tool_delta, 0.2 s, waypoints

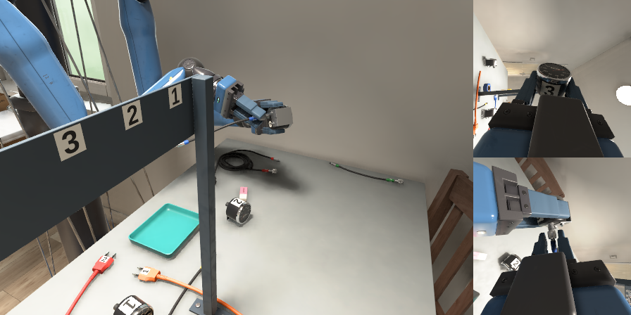R 58 283 731, 79 39 -47, 16 -88 -45, 24. L 108 285 738, 34 -31 -89, -12 -95 29, 56. Base. Camera 558, 1 48 88, 100 -2 0

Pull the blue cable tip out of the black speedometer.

R500500498514500509500 L500499498516500500490 B500500500
